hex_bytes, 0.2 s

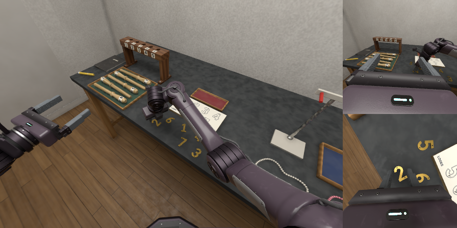R -83 557 473, -12 94 31, 87 -5 49, 42. L -309 314 312, 42 7 90, 90 8 -43, 110. Camera 597, 0 75 67, 100 0 0

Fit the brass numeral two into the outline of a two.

7F88018078BD7B96709E6800800800800800800000
